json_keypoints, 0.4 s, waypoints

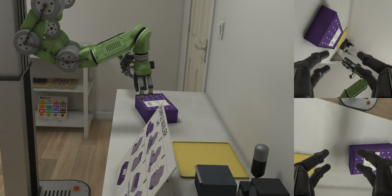R 470 -191 187, 11 10 -99, -18 98 8, 60, tips 19 -38 147, 18 38 146, -18 38 146, -18 -38 146. L 465 177 186, 40 -87 -27, 49 -4 87, 59, tips 18 38 146, 18 -38 147, -18 -38 146, -18 38 146. Base. Camera 305 -1625 689, 12 93 -34, 99 -11 5
{"right": {"points": [457.7, -203.5, 305.6, 477.7, -230.6, 183.7, 463.3, -152.3, 190.1], "thumb": [18.7, -37.7, 146.7], "index": [18.4, 38.1, 146.5], "middle": [-18.4, 37.7, 146.4], "ring": [-18.4, -37.7, 146.3]}, "left": {"points": [416.2, 281.4, 218.8, 484.4, 175.0, 220.8, 445.2, 178.3, 151.7], "thumb": [18.4, 37.7, 146.3], "index": [18.4, -37.8, 146.7], "middle": [-18.4, -37.7, 146.4], "ring": [-18.4, 37.9, 146.3]}, "base": [0.0, 0.0, 0.000]}

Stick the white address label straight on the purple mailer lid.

{"done": true}
